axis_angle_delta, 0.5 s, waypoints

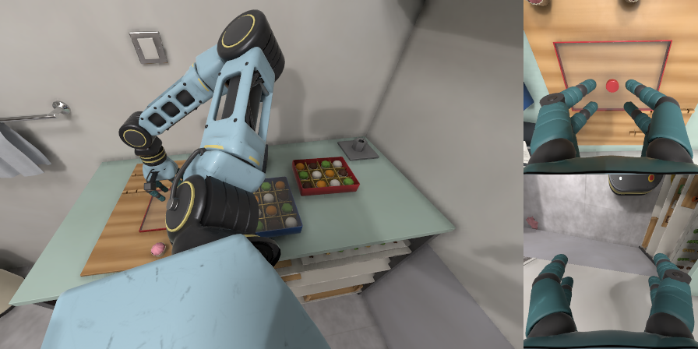R 483 -203 244, 0 0 -100, 0 100 0, 112, tips 19 -66 131, 19 66 131, -19 66 131, -19 -66 131. L -45 540 104, 1 0 -100, -97 25 -1, 38, tips 19 27 131, 19 -27 131, -19 -27 131, -19 28 132. Base. Head 70 44. Camera 80 78 560, 25 67 -70, 94 -35 0

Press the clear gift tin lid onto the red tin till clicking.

right position: 0.1 -0.1 0.0
left position: -0.9 -0.1 -1.0; rotation: 0.30 0.95 0.06 0.3; gripper: 3.8; thumb: 0.0 0.0 0.0; index: 0.0 0.0 0.0; middle: 0.0 0.0 0.0; ring: 0.0 0.0 0.0
base: 0.0 0.0 -0.1
head: -0.1 0.0
